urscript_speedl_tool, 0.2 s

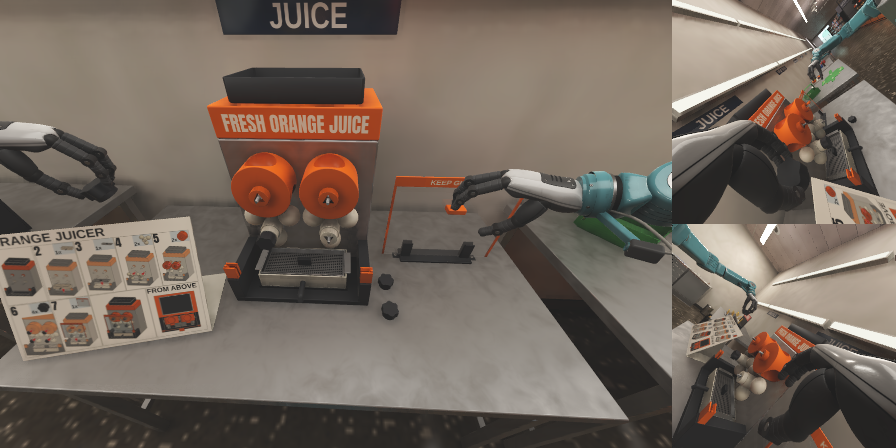R 248 251 328, -50 82 28, -71 -58 40, 57, tips 16 11 124, 24 82 125, 6 83 125. L -436 201 357, 31 93 19, -84 36 -40, 37, tips 15 -20 124, 24 -72 125, 6 -73 125. Base. Head 3 39. Camera 593, 0 63 77, 100 0 0

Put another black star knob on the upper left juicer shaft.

speedl(in_tool([0.000, 0.000, 0.000, 0.00, 0.00, 0.00]), a=5) # right
rq_move(103) # right
set_thumb([0.000, 0.000, 0.000]) # right
set_index([0.000, 0.000, 0.000]) # right
set_middle([0.000, 0.000, 0.000]) # right
speedl(in_tool([-0.020, -0.154, 0.071, -0.38, -0.39, -0.46]), a=5) # left
rq_move(196) # left
set_thumb([0.002, -0.020, -0.010]) # left
set_index([0.000, 0.010, 0.000]) # left
set_middle([0.002, 0.011, -0.006]) # left
set_base([0.000, 0.000, 0.00])
set_head([0.00, 0.00])
